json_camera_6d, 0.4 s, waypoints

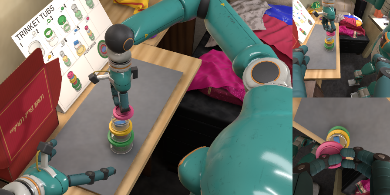R -70 25 1240, -2 72 69, -25 -67 70, 0, tips 0 -8 129, 12 7 130, -12 7 129. L -142 132 931, 45 -24 86, 88 28 -38, 126, tips 0 75 145, 12 -74 147, -12 -74 147. Base. Camera 1048, 1 -72 -70
{"right": {"position": [-0.070, 0.025, 1.240], "rotation": [-0.967, 0.163, -0.194, -0.253, -0.670, 0.698], "gripper": 0.000, "thumb": [0.000, -0.008, 0.129], "index": [0.012, 0.007, 0.130], "middle": [-0.012, 0.007, 0.129]}, "left": {"position": [-0.142, 0.132, 0.931], "rotation": [0.151, -0.930, -0.334, 0.883, 0.279, -0.378], "gripper": 0.126, "thumb": [0.000, 0.075, 0.145], "index": [0.012, -0.074, 0.147], "middle": [-0.012, -0.074, 0.147]}, "base": [0.000, 0.000, 0.000]}

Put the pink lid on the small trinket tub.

{"right": {"position": [-0.052, 0.020, 1.255], "rotation": [-0.968, 0.166, -0.190, -0.252, -0.669, 0.699], "gripper": 0.000, "thumb": [0.000, -0.005, 0.126], "index": [0.012, 0.003, 0.128], "middle": [-0.012, 0.006, 0.128]}, "left": {"position": [-0.143, 0.132, 0.931], "rotation": [0.151, -0.930, -0.334, 0.883, 0.279, -0.378], "gripper": 0.126, "thumb": [0.000, 0.075, 0.145], "index": [0.012, -0.074, 0.147], "middle": [-0.012, -0.074, 0.147]}, "base": [0.000, 0.000, 0.000]}
